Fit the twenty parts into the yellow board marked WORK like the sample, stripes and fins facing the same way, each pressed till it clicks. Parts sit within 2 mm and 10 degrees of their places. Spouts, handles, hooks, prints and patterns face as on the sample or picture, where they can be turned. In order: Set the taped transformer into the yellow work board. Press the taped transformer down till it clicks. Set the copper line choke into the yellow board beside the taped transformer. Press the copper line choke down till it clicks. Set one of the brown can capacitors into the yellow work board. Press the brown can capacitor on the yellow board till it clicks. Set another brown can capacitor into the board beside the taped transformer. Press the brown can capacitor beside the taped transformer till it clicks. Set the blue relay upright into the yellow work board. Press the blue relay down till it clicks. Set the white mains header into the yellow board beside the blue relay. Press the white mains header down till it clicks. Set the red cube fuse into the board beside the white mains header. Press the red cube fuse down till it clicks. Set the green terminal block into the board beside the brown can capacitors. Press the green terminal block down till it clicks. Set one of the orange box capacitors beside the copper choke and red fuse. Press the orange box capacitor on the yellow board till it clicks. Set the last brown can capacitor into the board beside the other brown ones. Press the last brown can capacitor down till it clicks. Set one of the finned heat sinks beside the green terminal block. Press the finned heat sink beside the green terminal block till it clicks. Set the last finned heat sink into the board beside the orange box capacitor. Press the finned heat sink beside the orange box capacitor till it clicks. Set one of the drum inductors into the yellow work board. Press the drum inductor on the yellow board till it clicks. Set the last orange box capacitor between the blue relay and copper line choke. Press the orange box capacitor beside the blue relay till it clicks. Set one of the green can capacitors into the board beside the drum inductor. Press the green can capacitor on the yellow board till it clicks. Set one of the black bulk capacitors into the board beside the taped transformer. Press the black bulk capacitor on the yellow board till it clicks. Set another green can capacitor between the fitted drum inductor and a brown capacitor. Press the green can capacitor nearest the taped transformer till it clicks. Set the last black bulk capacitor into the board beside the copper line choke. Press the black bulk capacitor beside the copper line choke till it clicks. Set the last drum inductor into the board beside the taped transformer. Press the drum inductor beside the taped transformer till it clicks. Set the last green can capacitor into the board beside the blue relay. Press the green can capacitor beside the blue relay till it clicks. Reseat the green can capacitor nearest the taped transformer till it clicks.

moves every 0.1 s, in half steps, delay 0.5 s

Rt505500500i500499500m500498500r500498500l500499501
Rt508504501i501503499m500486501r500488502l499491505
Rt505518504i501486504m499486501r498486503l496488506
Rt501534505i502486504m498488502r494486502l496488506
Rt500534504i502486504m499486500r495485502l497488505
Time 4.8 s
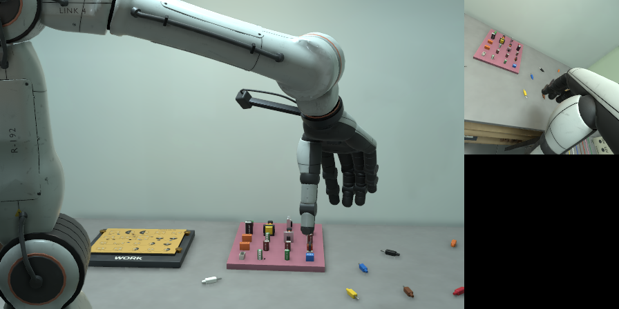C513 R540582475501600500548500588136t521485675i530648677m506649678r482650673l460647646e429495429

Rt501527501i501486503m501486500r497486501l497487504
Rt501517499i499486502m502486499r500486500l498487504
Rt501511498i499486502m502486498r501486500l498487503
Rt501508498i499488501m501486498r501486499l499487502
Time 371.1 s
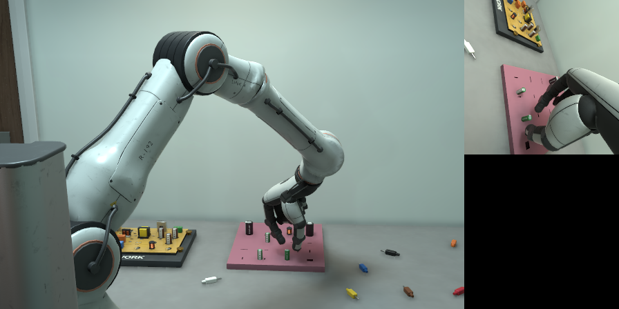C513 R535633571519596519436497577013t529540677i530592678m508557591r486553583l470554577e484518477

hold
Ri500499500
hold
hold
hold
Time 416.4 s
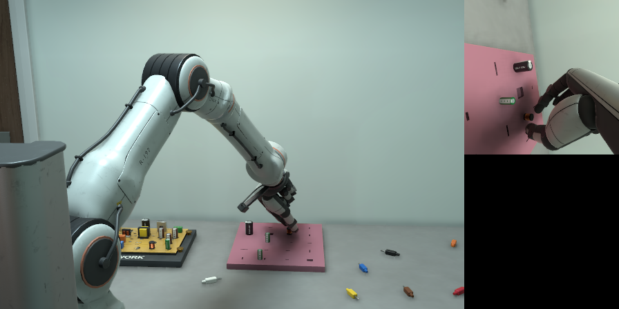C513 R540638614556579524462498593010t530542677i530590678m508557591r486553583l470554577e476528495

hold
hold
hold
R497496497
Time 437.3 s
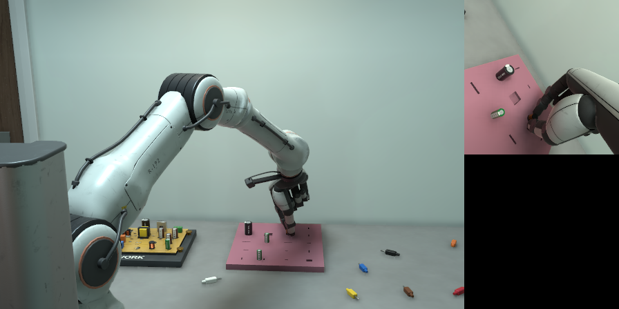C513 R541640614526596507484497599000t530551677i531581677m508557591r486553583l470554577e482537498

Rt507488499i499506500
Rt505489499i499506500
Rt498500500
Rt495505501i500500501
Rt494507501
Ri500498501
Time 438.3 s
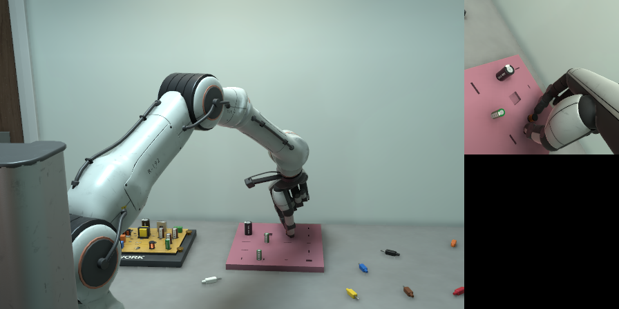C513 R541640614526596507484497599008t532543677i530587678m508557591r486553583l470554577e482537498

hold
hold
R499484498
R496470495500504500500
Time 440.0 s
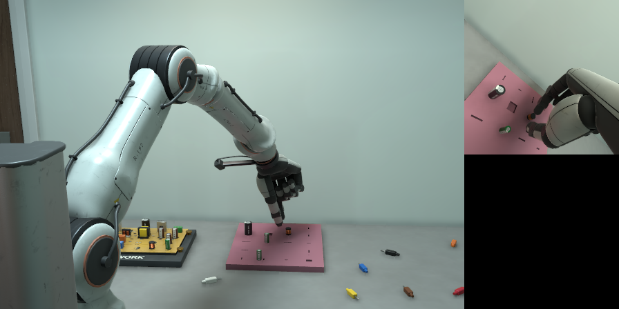C513 R533630607525597496530496595005t530545677i530586678m508557591r486553583l470554577e469523494

R469504476500554497500
R474514478497548497500
R484518484496530498500
R494516492497512500500
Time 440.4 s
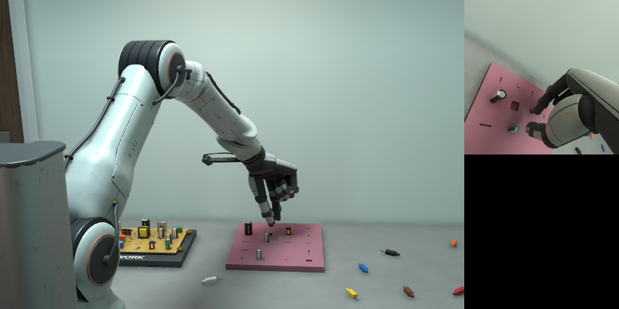C513 R528629603522597489554497584005t530545677i530586678m508557591r486553583l470554577e464521494

R498510494
hold
R499498498
hold
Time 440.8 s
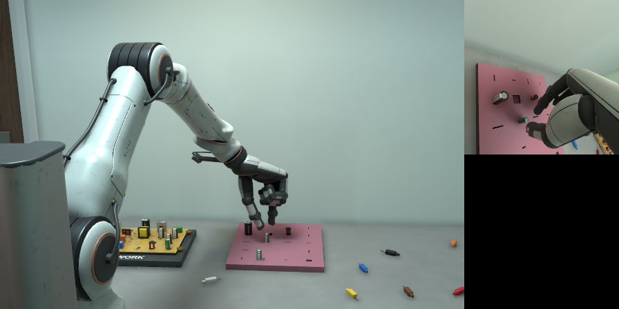C513 R523631599518597483578496562005t530545677i530586678m508557591r486553583l470554577e459523498

R500500500
R505506503
R508514506
R505524503
R502528499
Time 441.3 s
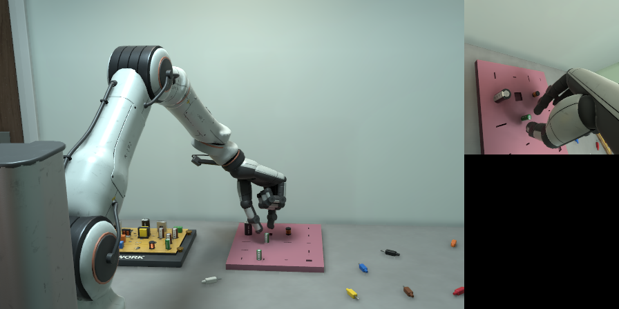C513 R522633599518597482579497561005t530545677i530586678m508557591r486553583l470554577e459524498

R500522497
R500514497
R499506498
hold
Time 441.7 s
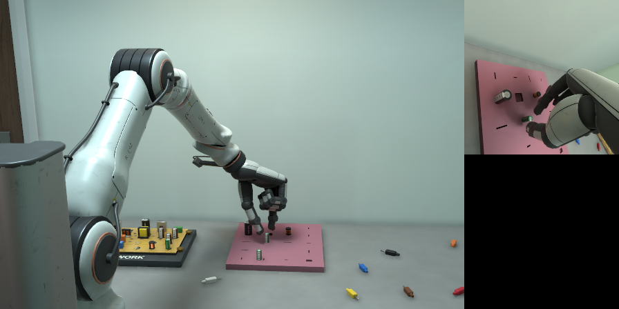C513 R523635600518597481579497561005t530545677i530586678m508557591r486553583l470554577e460526500

hold
Rt500502500i500498500
Rt499504500i501495498
Ri501495498
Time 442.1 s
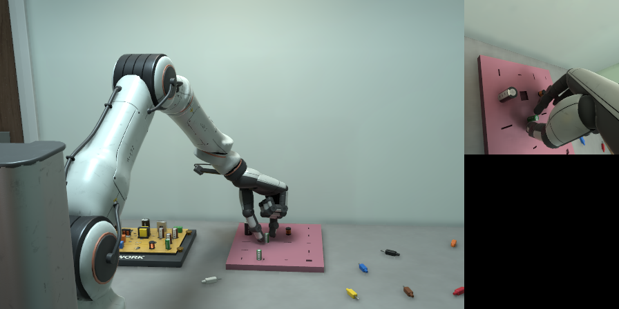C513 R523640600518597481579497561005t530545677i530586678m508557591r486553583l470554577e461528502

Rt500504500i500495498
Ri500495499
Rt501504500
Rt501506499i499495498
Rt502508499i499495498
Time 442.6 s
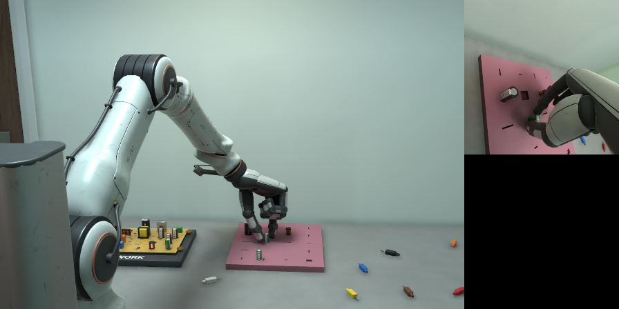C513 R523640600518597481579497561000t529548677i530581677m508557591r486553583l470554577e461528502

Rt502508498
Rt502506498
Rt501504499
hold
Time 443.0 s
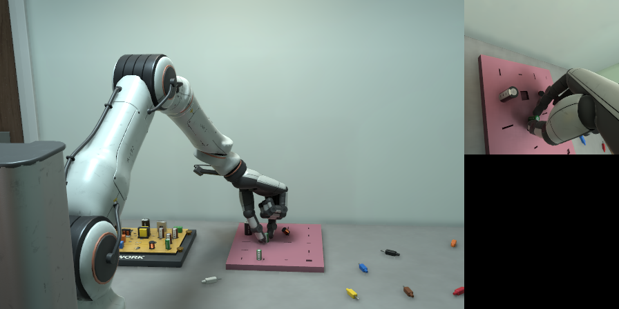C513 R523640600518597481579497561000t529549678i531580677m508557591r486553583l470554577e461528501

hold
R500490497
R500482497
R499476498
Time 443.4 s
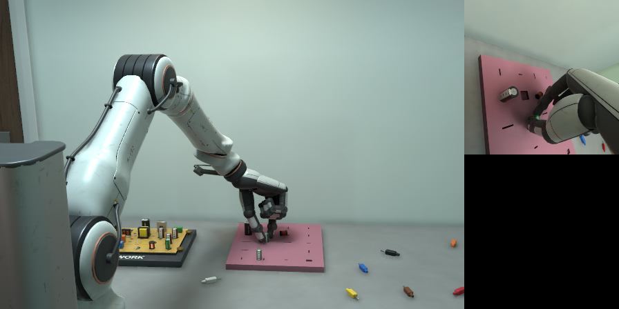C513 R523640600518597481579497561000t531550678i530580676m508557591r486553583l470554577e461528501

R499474498
R499482498
hold
hold
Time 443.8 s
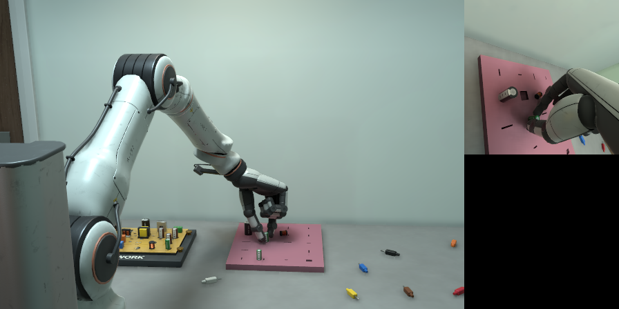C513 R523638600518597482579497561000t531550678i530579676m508557591r486553583l470554577e460527501

hold
hold
hold
hold
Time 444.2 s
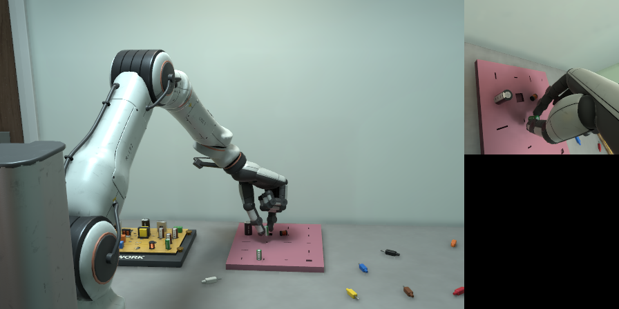C513 R523635600518597481579497561000t531550678i530579676m508557591r486553583l470554577e460526500

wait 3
R496486498500496500500
R486474499500490500500
R466468497500478500500
R446472495498464501500
R432474497497454503500
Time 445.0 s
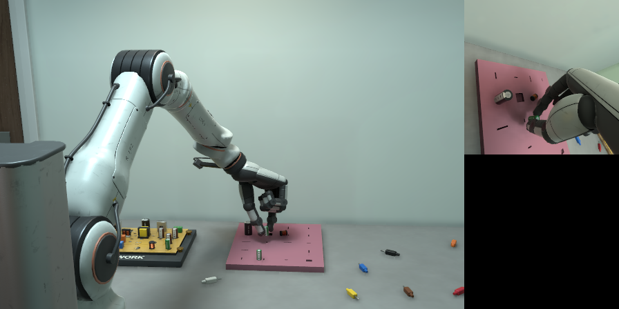C513 R523635600518597481579497561000t531550678i530579676m508557591r486553583l470554577e460526500

R424478496498446504500
R418484496498442504500
R418488496497442505500
R428492495497450505500
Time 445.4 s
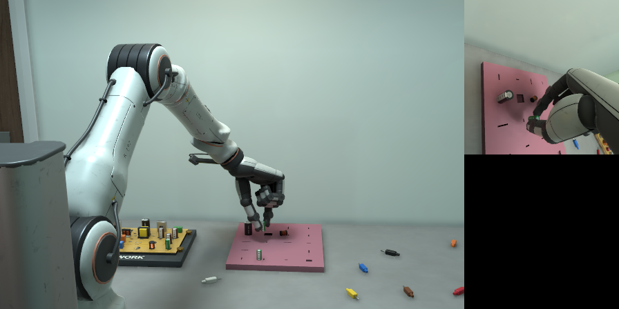C513 R518630600520597483571497570000t531550678i530579676m508557591r486553583l470554577e457520495

R439494496498456504500
R444494495498460504500
R445494497498462504500
R449496498498464504500
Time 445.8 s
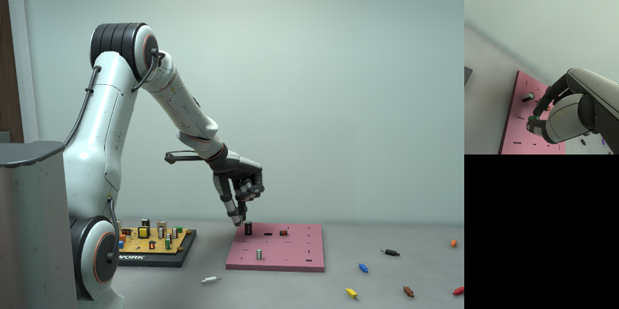C513 R502626600525596490537500593000t531550678i530579676m508557591r486553583l470554577e454512486

R451498497497464503500
R448496497497462503500
R443494498497460503500
R441496498498460504500
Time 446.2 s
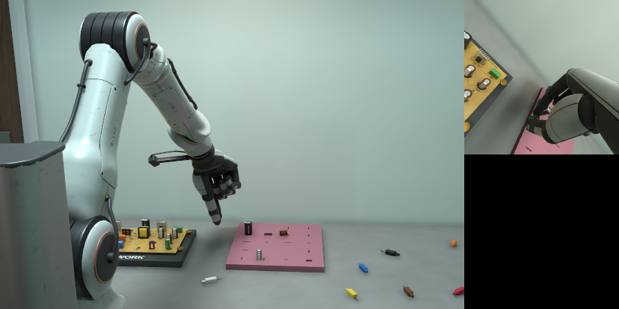C513 R488625600527596497505502600000t531550678i530579676m508557591r486553583l470554577e452509482

R432498497497452503500
R425498498496446501500
R421500499497444503500
R419506497497442503500
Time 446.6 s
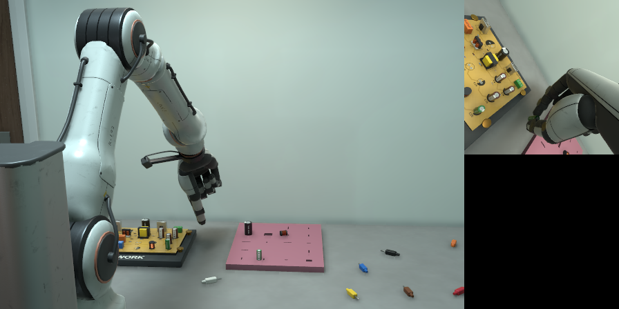C513 R477625599527596502477505597000t531550678i530579676m508557591r486553583l470554577e451508481

R428516495496448501500
R439526496496456501500
R462534498497472503500
R484538500498488504500
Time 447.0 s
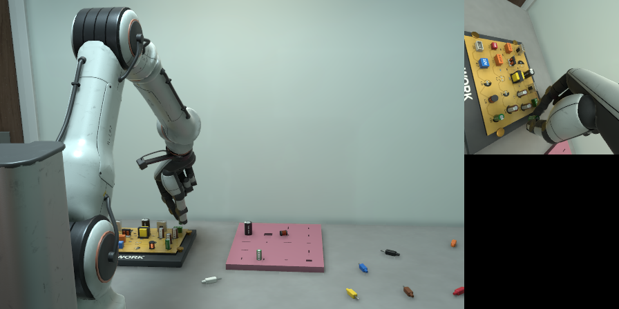C513 R462624600526596509443508582000t531550678i530579676m508557591r486553583l470554577e449508482

R496532498
R500522497
hold
R502502499
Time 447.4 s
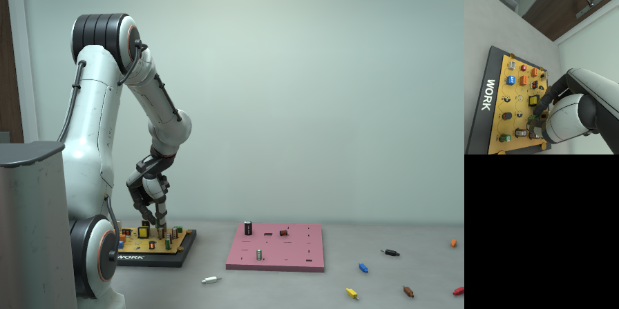C513 R447629599523596516418511556000t531550678i530579676m508557591r486553583l470554577e448512487

R502498499
hold
hold
hold
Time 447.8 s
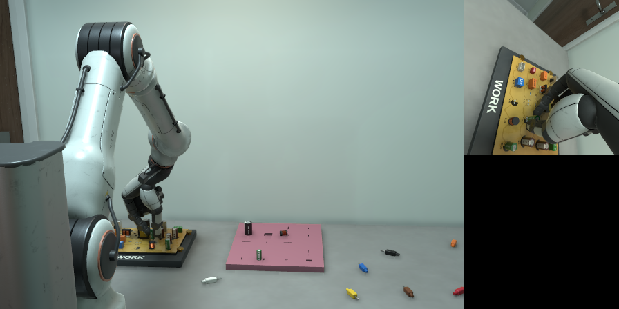C513 R446635599521597515416510554000t531550678i530579676m508557591r486553583l470554577e449514490

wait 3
R500500497500498497500
R499502498500498494500
R499502498
R499502498
R502504499
R502504499
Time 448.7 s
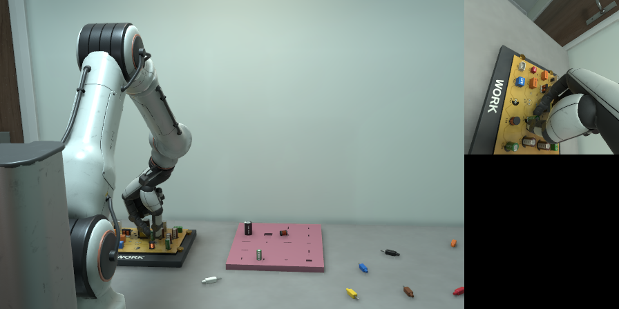C513 R446635600521596516416510554000t531550678i530579676m508557591r486553583l470554577e449514490

hold
hold
Rt502497500i500502500
Rt504498499i499502500
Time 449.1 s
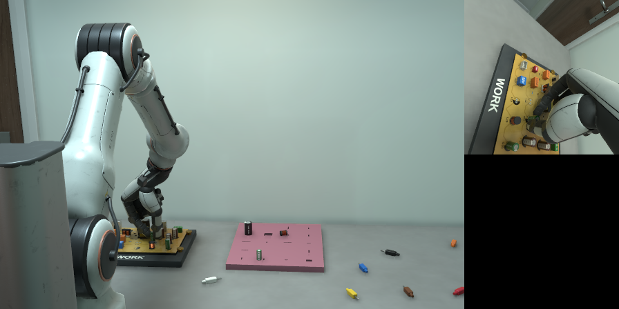C513 R446636600523596516416512553000t531550678i530579676m508557591r486553583l470554577e448514490

Rt505498499i499502500
Rt502497500i499502500
Rt498497500i500502500
Rt495499500i501504501
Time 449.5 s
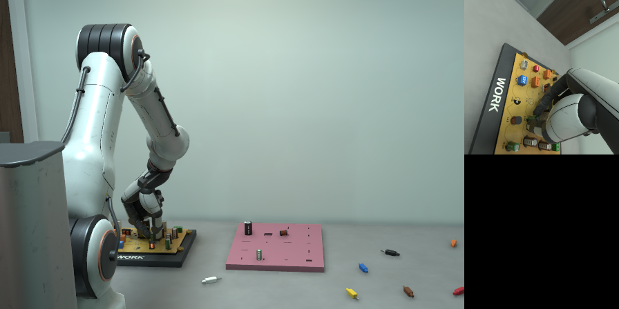C513 R446637600523596516416511553000t531550678i530579676m508557591r486553583l470554577e448514490

Rt495501500i501501501
Rt497502500i500499501
Ri500498500
Ri500500501
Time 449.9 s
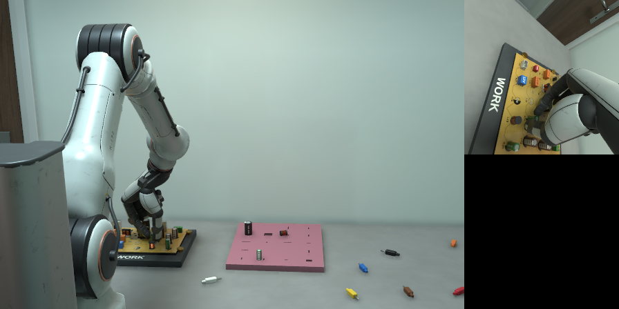C513 R446637600523596516416511553002t535546677i529582676m508557591r486553583l470554577e448514490

hold
hold
R503496497
R503492497
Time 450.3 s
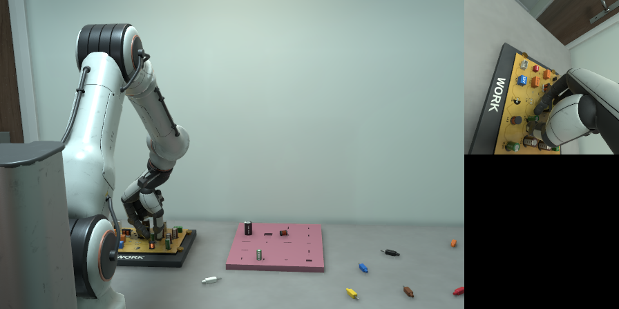C513 R446637600523596516416511553003t530547677i530583677m508557591r486553583l470554577e448514490

R503486497
R503482497498500504500
R503478500495500507500
R501476502492502512500
R495480507489502517500
R491488511485502523500
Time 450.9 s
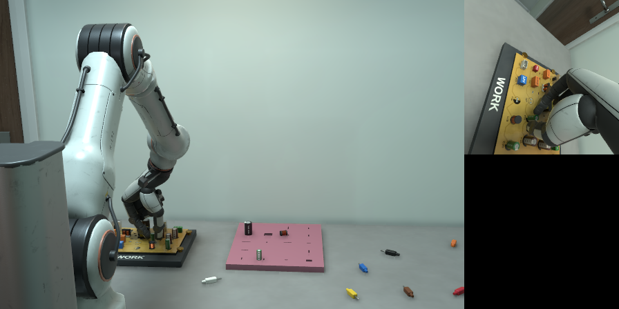C513 R446636600523596516416511553002t530547677i530584678m508557591r486553583l470554577e448514490

R490496513484500524500
R492500512485500523500
R494504505493500514500
R497506500
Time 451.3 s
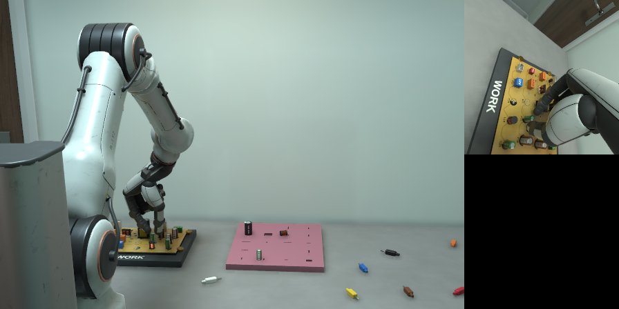C513 R446631600517598512416508553002t530547677i530584678m508557591r486553583l470554577e450515491

R500508497501502502500
R503514497
R503518497
R502524496t499500500
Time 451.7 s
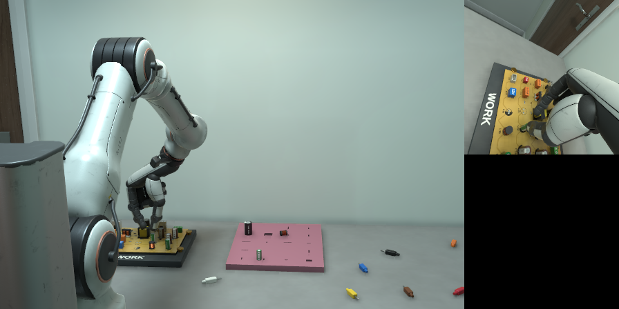C513 R443631602501600501415500553002t530547677i530584678m508557591r486553583l470554577e453522498

R500532494t498499500
R500538494t497497500
R499540496t498495501
Rt500492502
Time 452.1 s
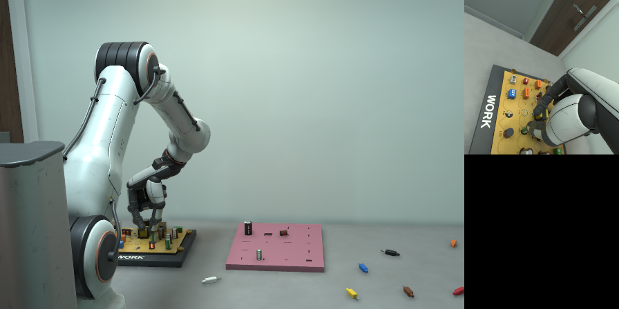C513 R443632602500600501416499554002t530548677i530584678m508557591r486553583l470554577e454522498

Rt501490504
Rt501491504
R499536493t501493504
R499526493t500490504
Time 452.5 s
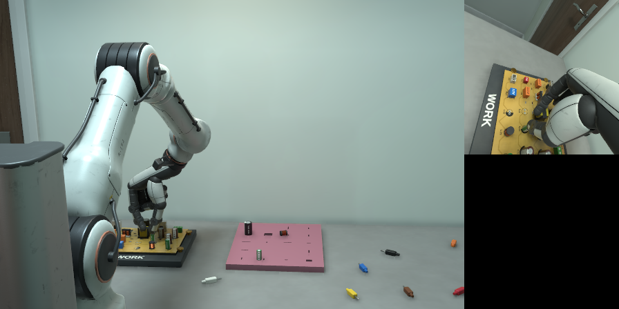C513 R444633602500600500416500554000t530550676i530584678m508557591r486553583l470554577e454523499

R502514493t500489503
R516494494503502503500t500487502
R535474495501506502500t500486500
R564462499503514503500t498497498
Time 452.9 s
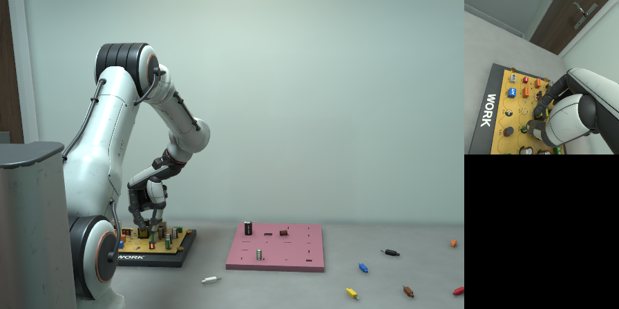C513 R443633602501600500416501554001t531549677i530584678m508557591r486553583l470554577e454523499

R586464503503520503500t498507498
R602480503501522502500t499510499
R605488504500522500500t500508499
R608492504502524499500
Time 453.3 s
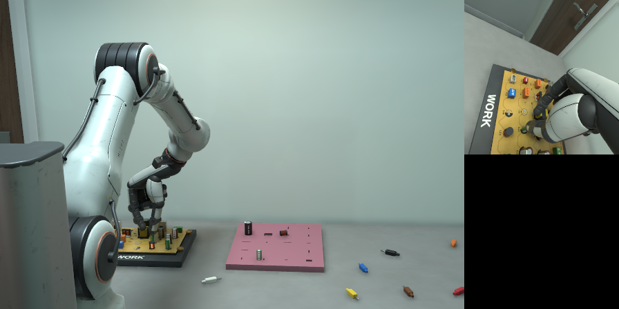C513 R445632602500600500416500555010t531540680i530584678m508557591r486553583l470554577e455522497

R605494504502524499500
R608496504502524499500
R605496504502524499500
R606496505500524497500
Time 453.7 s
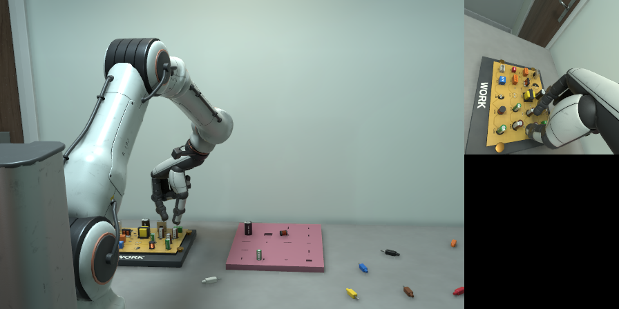C513 R464626603499600501425499566005t530545678i530584678m508557591r486553583l470554577e462521495

R606496505500524497500
R602498503502522499500
R605498504503522497500
R600500505502522496500
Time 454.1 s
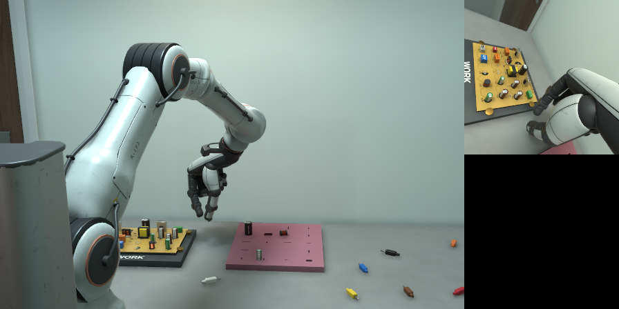C513 R488625604499600502438498579002t530547677i530584678m508557591r486553583l470554577e471524494

R593504505500522497500
R583508503502520499500
R572512502503516497500
R555518503502512496500
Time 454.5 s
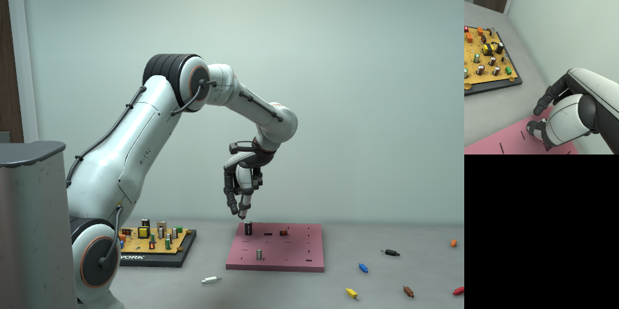C513 R511624605499600502453498588002t530547677i530584678m508557591r486553583l470554577e479530495

R539520503500510497500
R521520500
R507516499502502499500
R500508500
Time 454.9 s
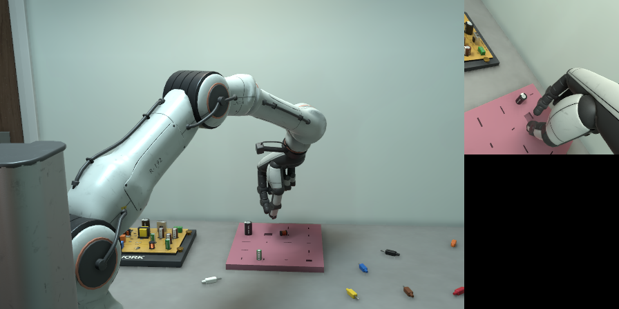C513 R532626606499600502468497595002t530547677i530584678m508557591r486553583l470554577e487538496

R499502498
hold
hold
hold
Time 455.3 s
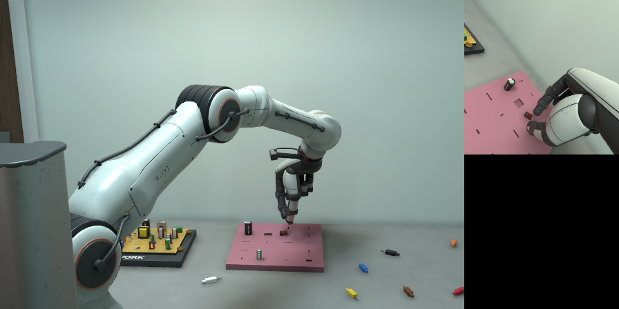C513 R539630607500600502473498596002t530547677i530584678m508557591r486553583l470554577e490543497

hold
hold
R497498500
hold
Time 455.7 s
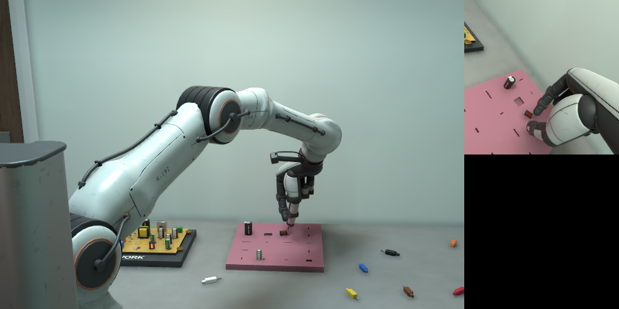C513 R540631607500600503473497596002t530547677i530584678m508557591r486553583l470554577e490543497

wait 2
Rt500498501i500504501
Rt498485503i499519504m500500502r500500501
Rt495463503i496541503m501501507r500500502l501500501
Rt493452500i494549499m501501508r500501504l501500502
Rt494454495i493543494m501504511r500503508l500501506
Rt496470494i495526494m500504508l500501505
Rm500503506
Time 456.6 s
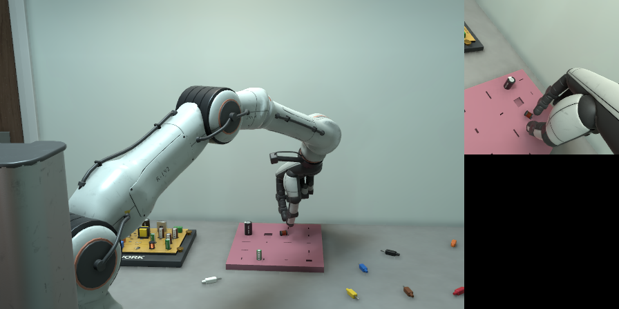C513 R539631607500600503473497596009t529544678i530590680m508557591r486553584l470554577e490543497

Rr499501502l500501502
Rr499501502
Rt500508502i500491502
R497498500t500514502i500486502
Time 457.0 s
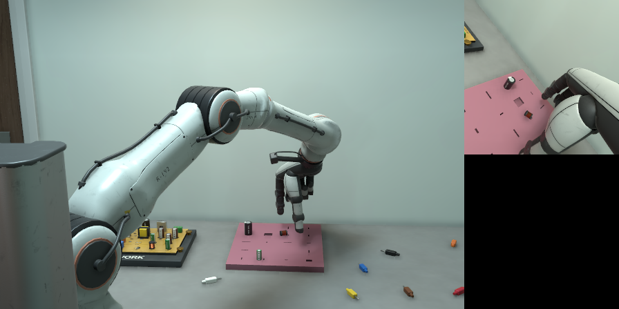C513 R539631607500600503473497596092t522490677i522645677m509561603r487556591l470554583e490543497

R496498501t500517501i500483501
R496498501t500512500i500488500
R496500501500502500500t500510500i500488500
R497500503t500512500i500487500
R497500503t500513500i500488500
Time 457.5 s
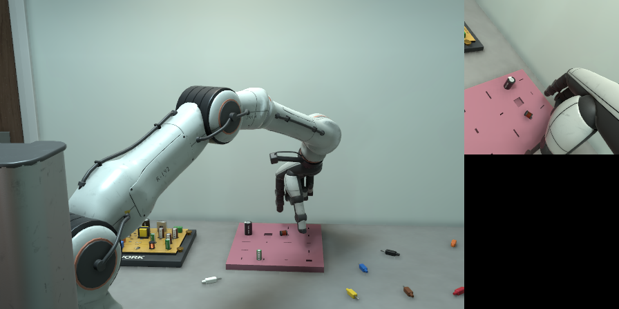C513 R539631607500600503473497596093t521488676i521643677m509562606r486557594l469555585e489543497

R496498501t500511500i500488496
R496500501t501509498i500488487
R497500503t500509492i501488481
R497500503t500510485i502489483
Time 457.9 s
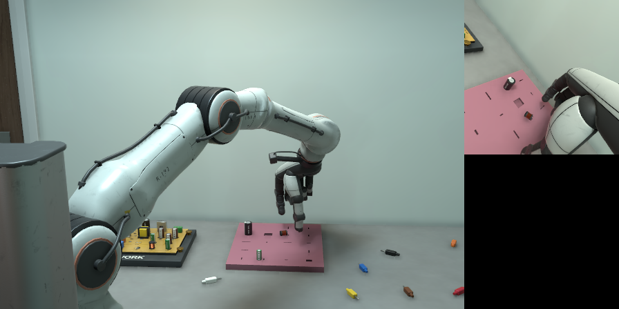C513 R539631608500600503474497597067t521505677i521625678m509562606r486557594l469555585e489543497

R496498501t500507486i502490491
R496498501i502490497
R497500503502502499500t502506492i501494500
R497500503t502511494i500496500
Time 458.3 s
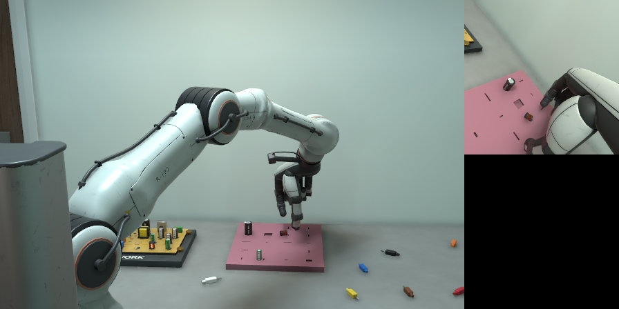C513 R538632608500600503474497597043t522520676i522607669m509562606r486557594l469555585e489544498

R496498501t502511495i500498500
R497498503t500500501i500499500
R497500503t500499500i501494498m500500498r500500499l501500499
R496500501t500499500i500499500m500501500r501500500l501500500
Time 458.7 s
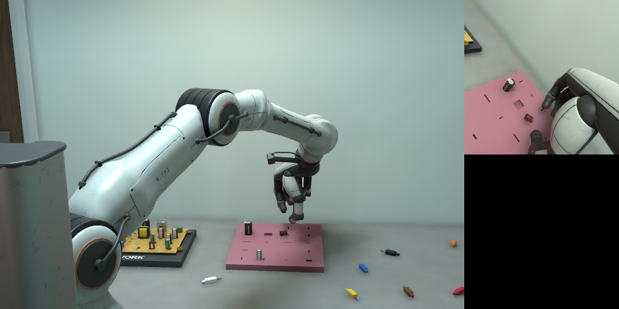C513 R538632609500600503474497597028t522529661i524594656m509562606r486557594l469555585e489544498

R496500501t501502498i500499500m500500501
R497498503t501509497i501496498m500500498r500500498l500501498
R497500503t501504499i500501500m500500501r499500500l500500501
R497498503500502500500l500500501
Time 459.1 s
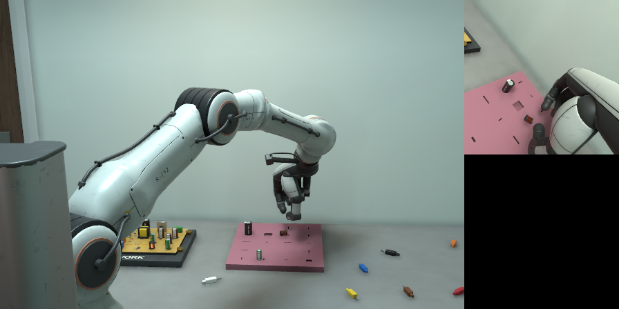C513 R538632610501600503475497597018t524537656i524592657m509562606r486557594l469555585e489544498

R496498501t500499501m500500502
R496498501r500500501
R496500501
R495500504
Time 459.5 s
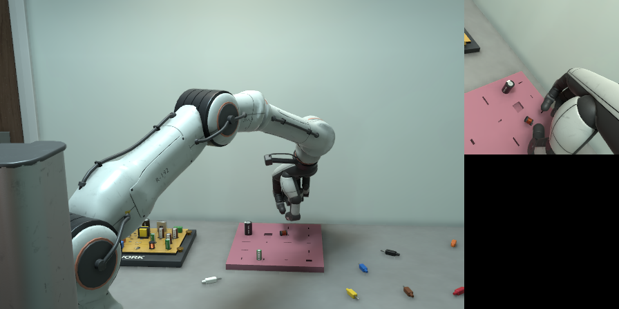C513 R537633611500600503475497597012t524542654i525588655m509562604r486557592l470556583e488545499

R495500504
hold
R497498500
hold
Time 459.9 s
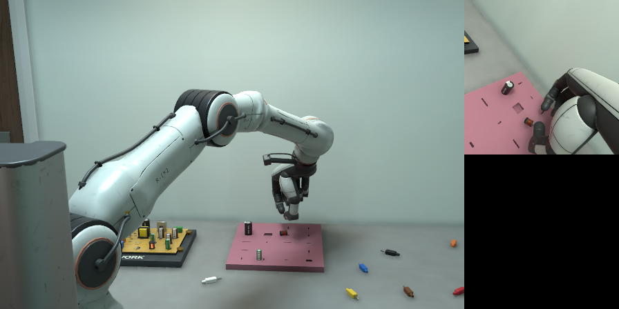C513 R537633612500600503476497597013t525542654i525591656m509562606r486557594l470555585e488545499

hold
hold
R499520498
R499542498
